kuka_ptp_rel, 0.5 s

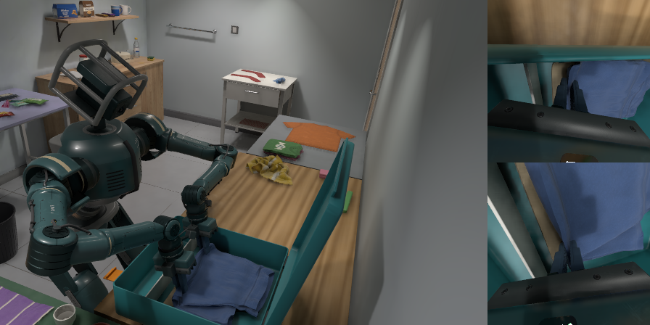R joints 100 46 -114 121 -106 68 -14, 426 -167 836, 24 1 -97, 97 4 24, 8. L joints 79 20 -90 110 -114 90 169, 412 14 836, 23 0 -97, 96 -18 22, 8. Torso joints 323. Base. Camera 802 -847 1646, -28 85 -45, 93 35 9

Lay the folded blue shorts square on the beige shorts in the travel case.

R: PTP_REL {A1 0.82, A2 1.08, A3 -0.91, A4 -0.91, A5 3.12, A6 -0.44, A7 -2.58}
R: GRIP(4.4)
L: PTP_REL {A1 -0.27, A2 -1.63, A3 0.41, A4 -2.17, A5 1.96, A6 0.25, A7 -1.32}
L: GRIP(5.5)
